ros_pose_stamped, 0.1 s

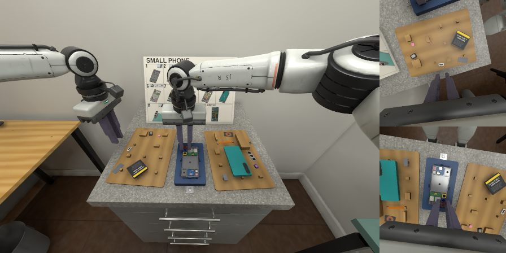R 495 16 38, 0 0 -100, 2 100 0, 17. L 509 267 67, 1 0 -100, -98 18 -1, 17. Base. Head 0 40. Camera 155 0 418, 76 0 -64, 0 -100 0
right_pose: {position: {x: 0.4946, y: 0.0162, z: 0.0384}, orientation: {x: 0.009, y: 1.000, z: -0.002, w: 0.000}}
right_gripper: {position: 0.0174}
left_pose: {position: {x: 0.5092, y: 0.2671, z: 0.0668}, orientation: {x: -0.639, y: 0.769, z: -0.001, w: 0.003}}
left_gripper: {position: 0.0174}
base: {forward: 0.0000, left: 0.0000, turn_left: 0.000}
head: {pan: 0.000, tilt: 0.700}

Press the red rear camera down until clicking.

right_pose: {position: {x: 0.4996, y: 0.0262, z: 0.0404}, orientation: {x: 0.005, y: 1.000, z: -0.002, w: 0.000}}
head: {pan: 0.002, tilt: 0.700}
